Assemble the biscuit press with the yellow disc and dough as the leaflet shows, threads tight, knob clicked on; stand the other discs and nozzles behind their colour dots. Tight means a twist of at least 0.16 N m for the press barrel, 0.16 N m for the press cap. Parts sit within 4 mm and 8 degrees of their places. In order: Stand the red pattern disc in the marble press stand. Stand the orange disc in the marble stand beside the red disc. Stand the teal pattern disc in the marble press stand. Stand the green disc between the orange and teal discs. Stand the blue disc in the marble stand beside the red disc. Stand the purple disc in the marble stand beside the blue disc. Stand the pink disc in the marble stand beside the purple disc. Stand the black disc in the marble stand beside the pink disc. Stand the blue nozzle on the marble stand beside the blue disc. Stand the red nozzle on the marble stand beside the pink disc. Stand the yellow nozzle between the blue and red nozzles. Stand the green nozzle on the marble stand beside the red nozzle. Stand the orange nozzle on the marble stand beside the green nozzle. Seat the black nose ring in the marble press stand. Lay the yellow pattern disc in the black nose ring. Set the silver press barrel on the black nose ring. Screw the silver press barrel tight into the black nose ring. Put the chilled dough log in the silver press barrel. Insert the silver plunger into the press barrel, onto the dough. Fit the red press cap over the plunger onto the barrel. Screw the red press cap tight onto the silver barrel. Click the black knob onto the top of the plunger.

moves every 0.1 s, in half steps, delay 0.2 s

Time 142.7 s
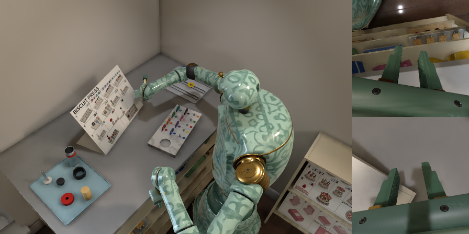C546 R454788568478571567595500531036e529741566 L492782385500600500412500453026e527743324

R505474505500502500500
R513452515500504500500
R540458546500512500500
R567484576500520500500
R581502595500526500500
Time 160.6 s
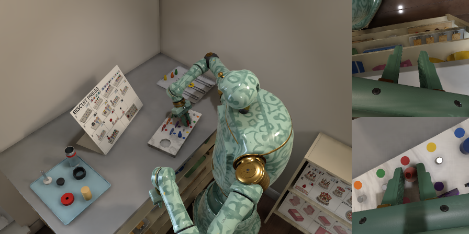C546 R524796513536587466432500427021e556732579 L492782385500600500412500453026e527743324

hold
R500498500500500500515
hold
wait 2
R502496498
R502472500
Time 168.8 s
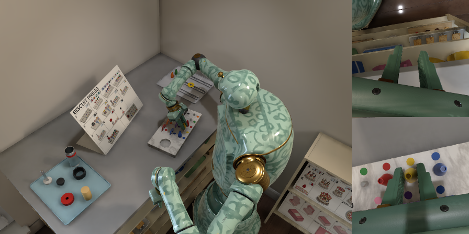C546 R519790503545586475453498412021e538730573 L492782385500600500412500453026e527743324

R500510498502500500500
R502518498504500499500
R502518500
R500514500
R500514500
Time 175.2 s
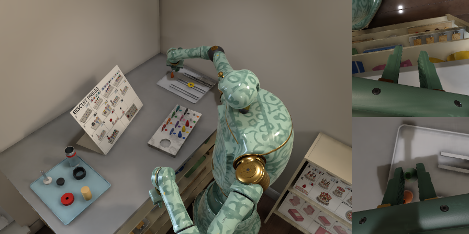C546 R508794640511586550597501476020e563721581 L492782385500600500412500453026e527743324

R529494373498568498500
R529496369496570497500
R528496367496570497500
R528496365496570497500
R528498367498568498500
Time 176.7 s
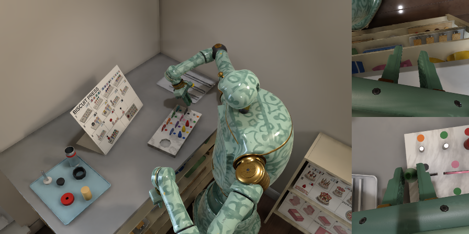C546 R527784540546586479457501410020e565719582 L492782385500600500412500453026e527743324

R504542466
R502532490
R500512498500502500500
hold
hold
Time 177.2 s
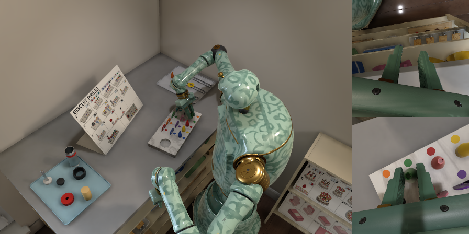C546 R530791523538585465432500426020e565721581 L492782385500600500412500453026e527743324

R500508498500500502500
R500516498
R502518498
R502514498
R500514500
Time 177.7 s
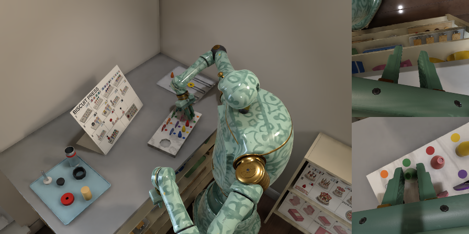C546 R530792522537586465432500427020e565721581 L492782385500600500412500453026e527743324

R500516500
hold
hold
hold
R502500500500500500516
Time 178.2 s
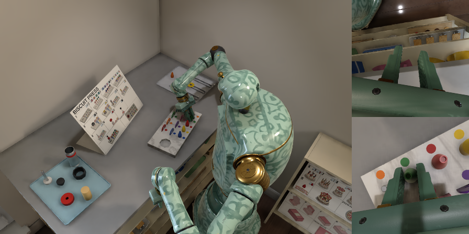C546 R530796522538586465432500427020e563722581 L492782385500600500412500453026e527743324

hold
hold
hold
R500484500
R500458500
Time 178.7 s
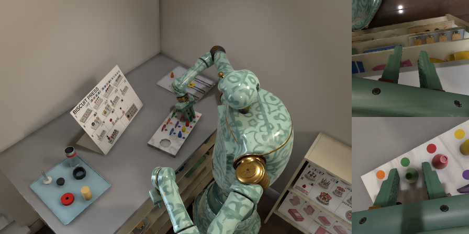C546 R530796522537586465432500427036e563722581 L492782385500600500412500453026e527743324

R496442520500490500500
R489442555500472500500
R480458592500454500500
R476482615500442500500
R474498625500436498500
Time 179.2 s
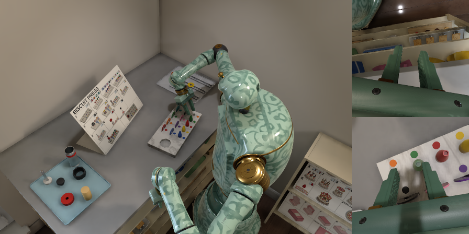C546 R528785530541586470442499419036e566720582 L492782385500600500412500453026e527743324

R473502629502434498500
R471502631502432500500
R469502630502432500500
R469504630502434500500
R468504634502432500500
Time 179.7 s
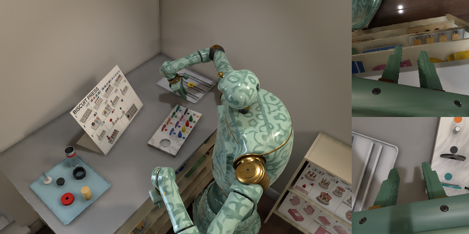C546 R520784563551586496495499400036e562721581 L492782385500600500412500453026e527743324

R468502632502432500500
R467500630502434500500
R465500630504434503500
R463502629504432503500
R463502629504432503500
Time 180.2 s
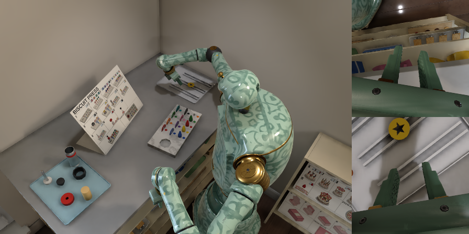C546 R512785597544586524552498414036e558723581 L492782385500600500412500453026e527743324

R464502623502434500500
R469500608504442501500
R476500583504456503500
R484498552504472503500
hold
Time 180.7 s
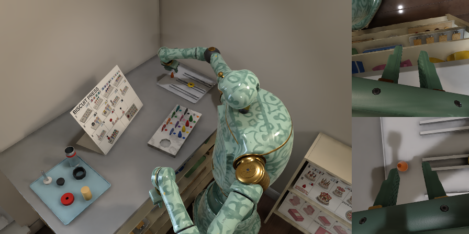C546 R503786625526587542587498450036e556724580 L492782385500600500412500453026e527743324

R497500506
hold
R502500500500498500500
hold
R500498500
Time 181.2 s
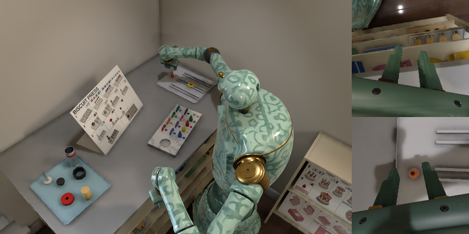C546 R501786632520586546592500461036e556724580 L492782385500600500412500453026e527743324

hold
R500510500
R500530500
R500548500
R500556500500500502500
R500552500
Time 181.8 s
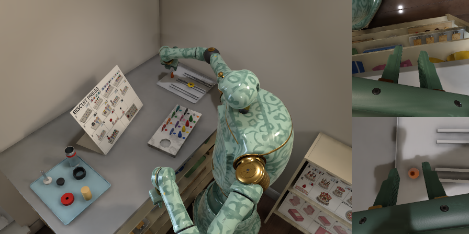C546 R501787632519586546592500462036e556725580 L492782385500600500412500453026e527743324

R502546500
R500532500
R500514500
hold
hold
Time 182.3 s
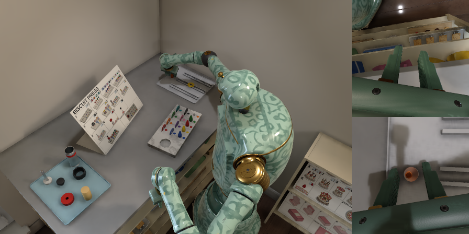C546 R501801632519587546592500462036e553729579 L492782385500600500412500453026e527743324

hold
R500500500500500500477
hold
hold
R502498500
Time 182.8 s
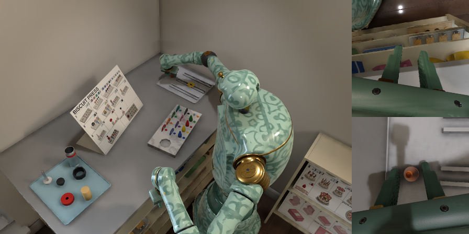C546 R501802632519587546592500462021e553729579 L492782385500600500412500453026e527743324

R503484496500502500500
R506458491500506500492
R515448462500522500500
R532460419500548500500
R545476384498566500500
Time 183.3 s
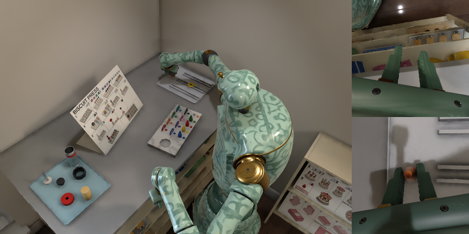C546 R501796630520587546591501459020e554728579 L492782385500600500412500453026e527743324

R549486373498572500500
R551488371496574497500
R550488367496576497500
R548488369496574497500
R546488368496574497500
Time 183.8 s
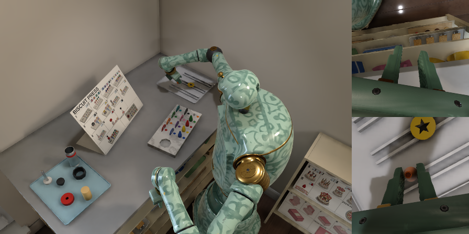C546 R513791600541587527553501415020e560723581 L492782385500600500412500453026e527743324

R546488368496576497500
R545488364496576499500
R544488366496576499500
R542488366496576499500
R540488369496574499500e539476499
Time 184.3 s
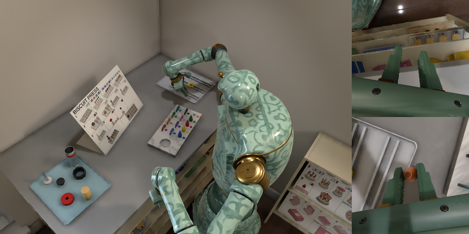C546 R525788565549587495489501401020e565719581 L492782385500600500412500453026e527743324

R537488371496574499500e543480498
R531500394496560499500
R519522434496538499500
R508532471498518500500
R502520490
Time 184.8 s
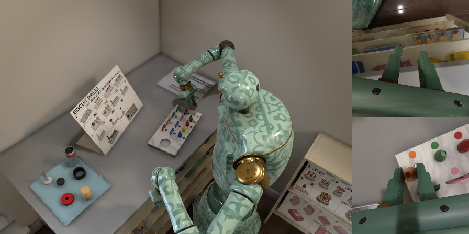C546 R534787535538587468435500424020e575713581 L492782385500600500412500453026e527743324

R500504498500502502500
hold
hold
R500508498
R500516498
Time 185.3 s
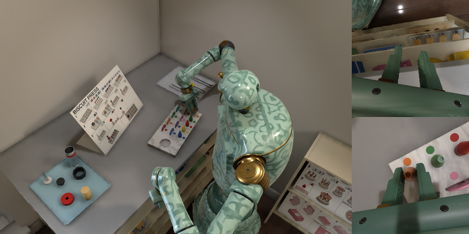C546 R535790533536587465432499427020e575714581 L492782385500600500412500453026e527743324

R502518498500500498500
R502514500
R500514500
R500516500
R500510500
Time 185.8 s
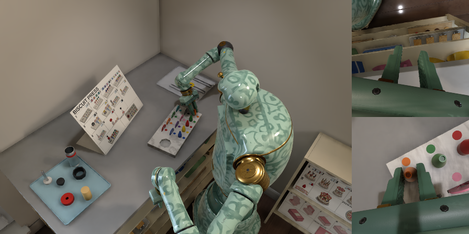C546 R535794533537586465431500427020e573715582 L492782385500600500412500453026e527743324

hold
hold
R502500500500500500512 L500500500500500500540
L500500500500500500540
L502500500500500500527
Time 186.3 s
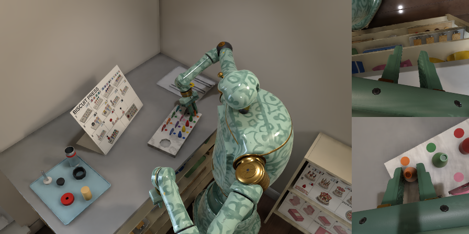C546 R535796533537586465431500427020e572716582 L492782385500600500412500453026e527743324

hold
R500494500 L496498497500502500500
R500474500 L474496485493518503500
R496452497500500502500 L445492471485536503500
R481434492503492507500 L415490457478554506500
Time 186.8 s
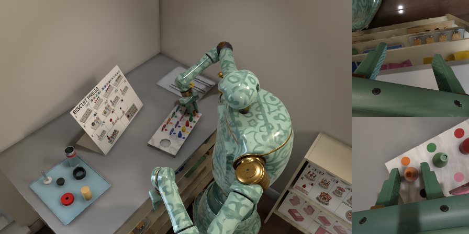C546 R535796533537586465431500427032e572715582 L492782385500600500411500454071e527743324

R460432484506484513500 L394488449472568507500e468496528
R430456470510472522500 L383486443470574508500e468492528
R404482461515462529500 L375484441468578510500e472500529
R389498454518456534500 L373484441468578510500e477516532
R389500454517456536500 L375484443469576510500e480532539
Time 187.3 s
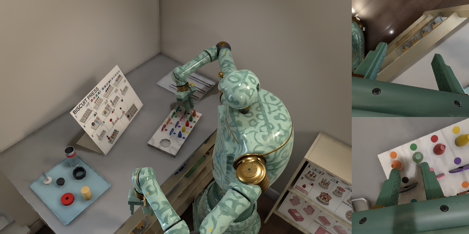C546 R527782530531591473440497420032e570716582 L470779374492598482400492503071e520742330

R393500455517458536500e394544469 L378484444469576510500e484534540
R400500458516460534500 L386484447469572510500e486522532
R419500466513468527500 L406486457473560511500
R445500477509478518500 L434490471482542509500
R472498488504488511500 L466490485491522506500
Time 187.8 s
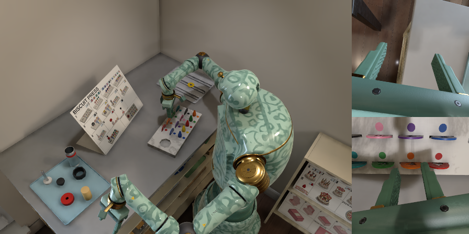C546 R497782517506600497479498402032e542729575 L435775358467590470429498571071e514747340

L489494496495508505500
hold
hold
B500500499
B501502493
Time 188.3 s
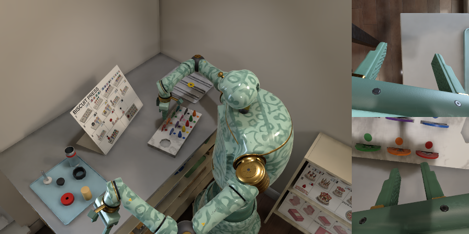C546 R491782515500600500486500401032e536732572 L429774355460586470440501580071e513746341

B502505480
B504508465
B506511452
B507514441
B508516433
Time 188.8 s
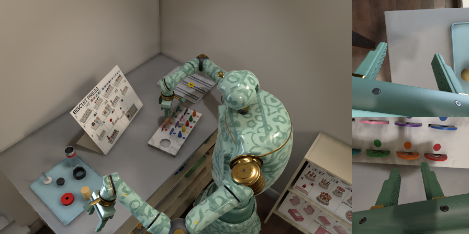C546 R496781520500600500479500402032e542732573 L421774365457586473446500584071e507746343

B509518427
B509519424
B509518426
B508516430
B507515437
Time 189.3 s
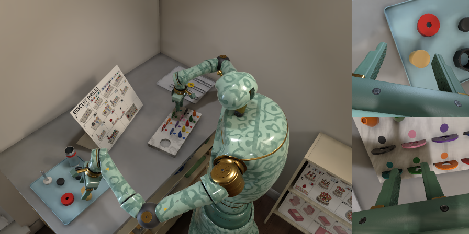C546 R513782532500600500455499411032e571732572 L402774401452586484469500595071e480746358

B506513447
B505510459
B503506475
B501503488
hold
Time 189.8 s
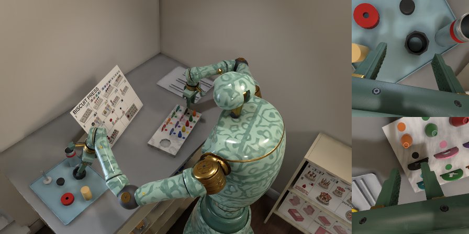C546 R528782539499600500439499421032e595732566 L394774432450586494488500599071e461746376

hold
hold
hold
hold
hold
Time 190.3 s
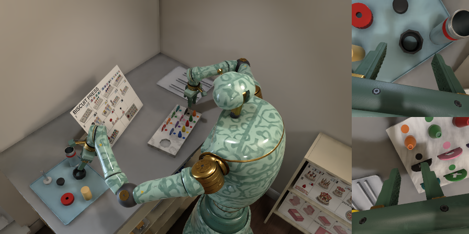C546 R529782539499600500438499422032e597732565 L394774434450586494490500599071e459746378

L492518500
L480540500
L471558503
L469564502502500500500
L469568502
L473566501502500500500
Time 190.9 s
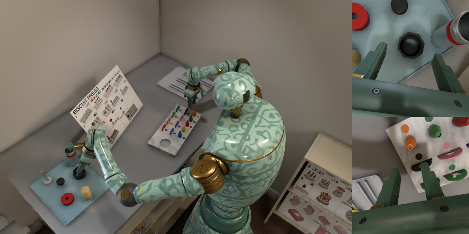C546 R529782539499600500438499422032e597732566 L390782434450587494489501599071e460748380

L483558503
L494544501
L500524500500500500500
hold
hold
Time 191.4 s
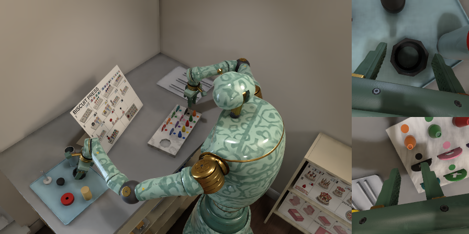C546 R529782539499600500438500422032e597732566 L385798434451587495489500599071e461752384

L502498500500500500481
hold
hold
L500500500
L500494500
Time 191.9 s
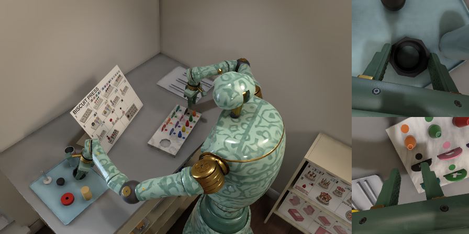C546 R529782539499600500438499422032e597732566 L385799434451587495489500599056e461752384

L504472501500502500494
L512444502500504500500
L542426514500516500500
L572420528500530500500
L593424534500538500500
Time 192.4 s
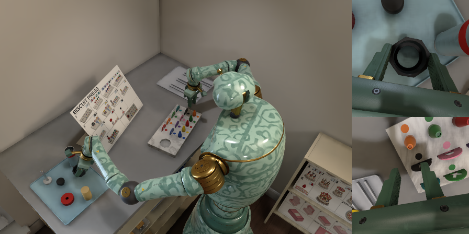C546 R529782539500600500438499422032e597732566 L386791435451587496492500600056e461751383

L603434538500542498500
L610442542498544498500
L614450542498546498500
L620462546498548498500
L623474546500550498500
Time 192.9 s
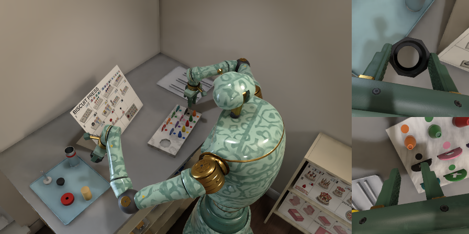C546 R529782539500600500438499422032e597732566 L409774444451586512524500597056e461749373

L625490547500550498500
L625506547498552500500
L623520546498550500500
L624532544500550498500
L622546544500548498500
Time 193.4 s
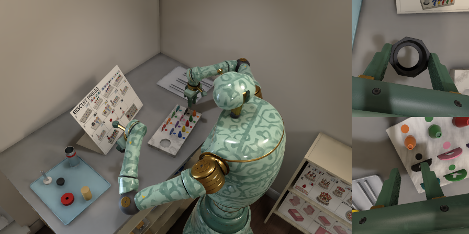C546 R529782539500600500438500422032e597732566 L443770457462587533566501575056e461750372

L616554541500546498500e527556528
L607556537500542498500
L596556533500538500500
L577546525500530500500
L560538518500522498500
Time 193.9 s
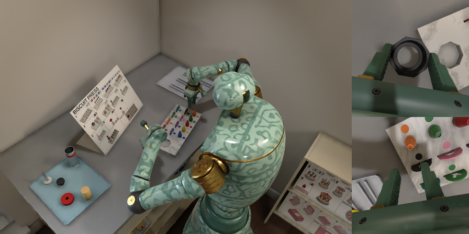C546 R529782539500600500438499422032e597732566 L471781467477587544589500545056e467762378

L535522511502514498500
hold
hold
hold
L510500514490500498500
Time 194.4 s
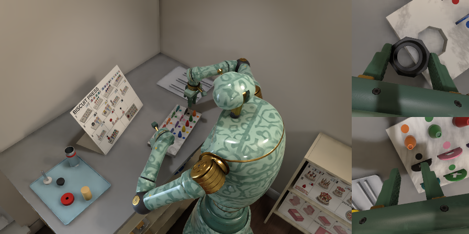C546 R529782539499600500438499422032e597732566 L483790471486587548596500529056e471768381

L519498530481500494500
L526496544473500491500
L529498548471500490500e492464602
L525502539475500493500e502474582
L517508526483500495500e506484552
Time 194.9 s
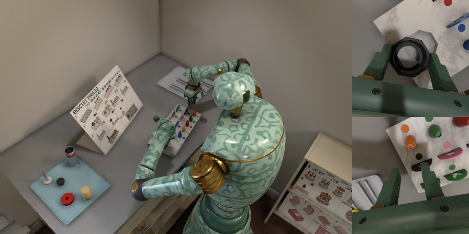C546 R529782539500600500438500422032e597732566 L487790477489592537596499529056e469764393

L508512512
L504512503
L501508504
L499502506
L499500506
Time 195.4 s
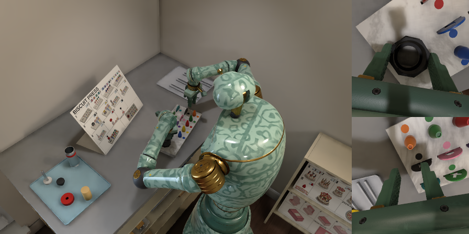C546 R529782539500600500438500422032e597732565 L490792483493597525596499529056e470761405

L499500504502500500500
L500502498511500504500
L501502496521498506500
L501502494525498507500
L501504494523498508500
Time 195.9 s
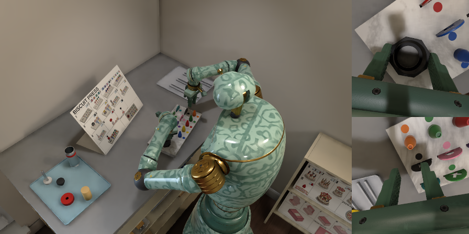C546 R529782539499600500438499422032e597732565 L490793484491595530596500529056e471763404

L501506494521498506500
L501508494517500505500
L501506496511500504500
hold
L500500500500500500500
